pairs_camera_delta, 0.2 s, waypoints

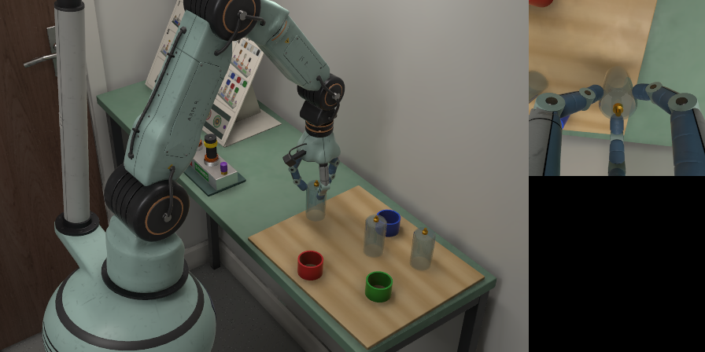R 117 24 1725, 1 81 58, -23 -57 79, 40, tips 0 -27 146, 25 15 146, -24 14 146. Base. Camera 1991, -1 -81 -59

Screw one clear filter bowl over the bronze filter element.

position x=-7 y=-36 z=-18 rotation rx=-0.1 ry=-6.5 rz=-4.7 grip=-15 thumb thumb_x=+0 thumb_y=+13 thumb_z=-5 index index_x=-17 index_y=-11 index_z=-7 middle middle_x=+17 middle_y=-10 middle_z=-7 | base forward=+0 left=+0 turn_left=+0.0
